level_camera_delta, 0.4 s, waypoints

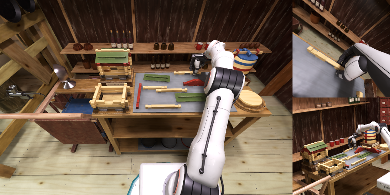R 387 599 827, 0 100 0, -1 0 100, 25, tips 21 43 177, 33 90 178, 9 90 178, -14 57 94, -30 56 85. Base. Camera 634, 0 74 67, 100 0 0

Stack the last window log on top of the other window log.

R500500500500501500486t500509500i500493500m500491500r500500500l500500500 B500500500
